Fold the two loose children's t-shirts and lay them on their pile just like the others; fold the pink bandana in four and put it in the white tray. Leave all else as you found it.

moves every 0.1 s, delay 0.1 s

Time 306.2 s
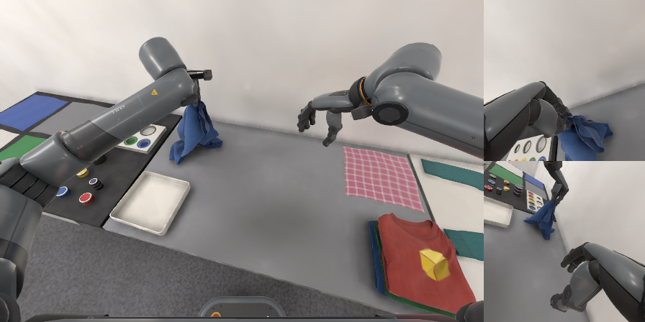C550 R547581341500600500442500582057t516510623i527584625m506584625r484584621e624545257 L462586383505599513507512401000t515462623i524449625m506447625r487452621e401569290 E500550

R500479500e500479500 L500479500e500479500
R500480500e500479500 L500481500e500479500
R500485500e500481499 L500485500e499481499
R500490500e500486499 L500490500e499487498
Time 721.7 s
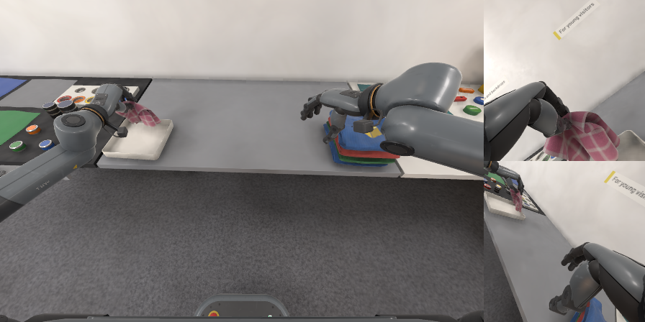C550 R548578344490597521455477586068t516505624i527589625m506589625r484589621e626538246 L407590388505568573495573432000t515462624i524448625m506447626r487452621e378572252 E500550

L500512498501500500500
L499512494
L499511491
L500510490499500500500
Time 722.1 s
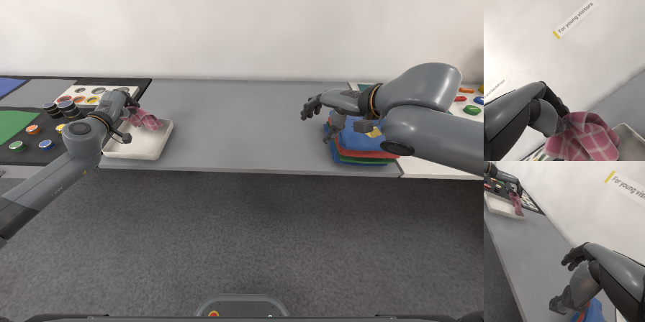C550 R548578344490597521455477586068t516505624i527589625m506589625r484589621e626538246 L407595387505567574495574433000t515462624i524448625m506447626r487452621e381580251 E500550

L500509490498500500500
L499508491498500500500
L499508490497500500500
L500507490497500500500
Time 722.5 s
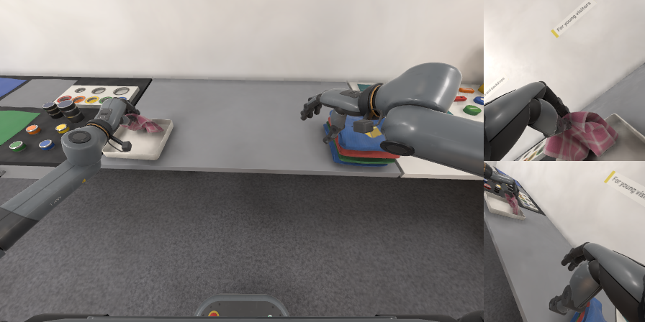C550 R548578344490597521455477586068t516505624i527589625m506589625r484589621e626538246 L407600383505569572495572431000t515462624i524448625m506447626r487452621e380581247 E500550

L500508490497500500500e494488494
L500509490496500500500e494488495
L500508490496500500500e494488495
L499508490496500501500e494487496
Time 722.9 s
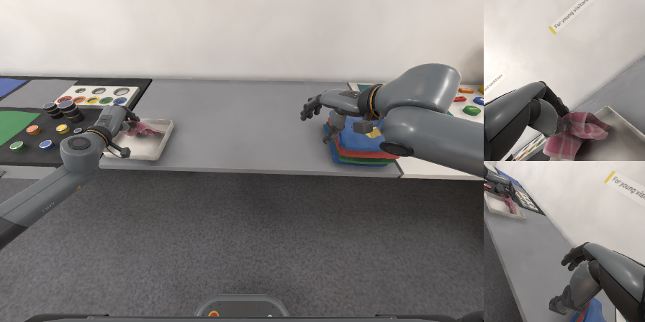C550 R548578344490597521455477586068t516505624i527589625m506589625r484589621e626538246 L407603379505572569495569428000t515462624i524448625m506447626r487452621e378577244 E500550

L500508491496500501500e494486497
L500508491495500500500e494485498
L500509491495500500500e494484498
L500509492494500500500
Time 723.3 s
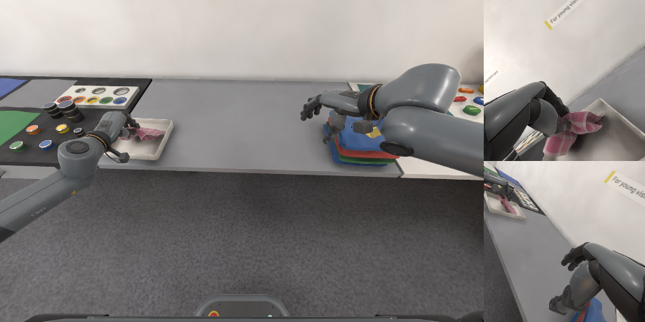C550 R548578344489597521455477586068t516505624i527589625m506589625r484589621e626538246 L407607374504577564495564423000t515462624i524448625m506447626r487452621e375572242 E500550

L500509492494500501500
L500509492494501501500
L500510493493500500500
L500509495493500500500
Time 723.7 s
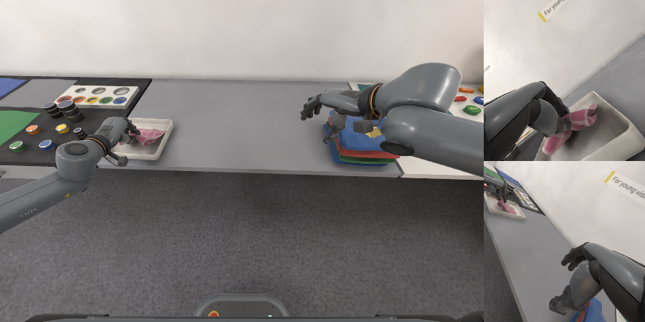C550 R548578344490597521455477586068t516505624i527589625m506589625r484589621e626538246 L407611370504582557494557418000t515462624i524448625m506447626r487452621e373564243 E500550

L499507496494500501500
L499506497495500501500
L500504498496500500500
hold
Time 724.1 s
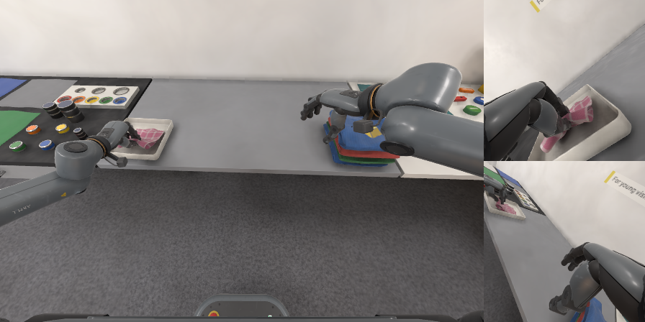C550 R548578344490597521455477586068t516505624i527589625m506589625r484589621e626538246 L406615368503587549494550413000t514462624i524448625m506447626r487452621e372558245 E500550

hold
hold
Lt507464482i498523489m500512493
L500499501500499500500t505475489i499515493m500508495r500498500
L500499502t503494498i500500498m500498498r499490501
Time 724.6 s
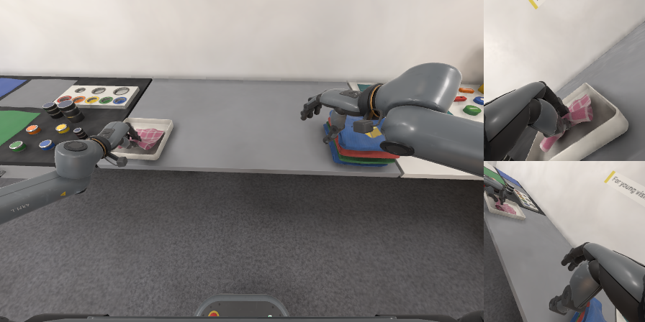C550 R548578344490597521455477586068t516505624i527589625m506589625r484589621e626538246 L406616368503588548494548412000t514462624i524448626m506447626r487452621e372557245 E500550

L500499502500498500500t502499500i500498499m500499499r499493500
L500499502t502506501i501493499m500494499r499492500
L500499502500499500500t502504500i500497499m500498499r500497499
Lt502509500i501492499m500493499r499493500
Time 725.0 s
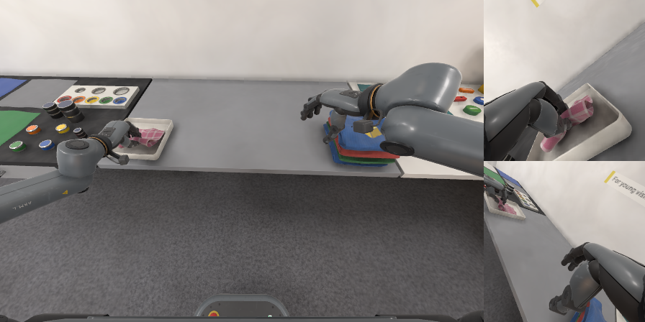C550 R548578344490597521455477586068t516505624i527589625m506589625r484589621e626538246 L406615369503588548496548412004t516463624i524443625m506442625r487443621e372556246 E500550

L500499501499500500500t500502500i500498500m500499500r500497500
L500498501498500500500t500506500i501494500m500494500r499493500
L500497500t499503500i500497501m500497501r500496500
L500497500498500501500t500508500i501492500m500492500r499491500
